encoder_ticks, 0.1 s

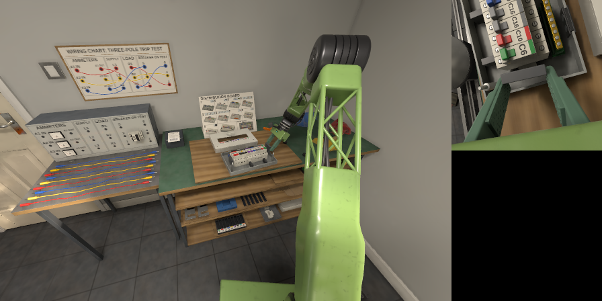R joints 9 44 95 29 61 -137, 849 -22 74, -20 47 -86, 94 34 -3, 51. Torso joints 581. Base. Head 3 38. Camera 26 199 694, 78 4 -62, 6 -100 0
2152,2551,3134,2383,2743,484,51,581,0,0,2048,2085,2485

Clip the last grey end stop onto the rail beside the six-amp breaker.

2150,2556,3141,2382,2727,445,36,581,0,0,2048,2084,2485
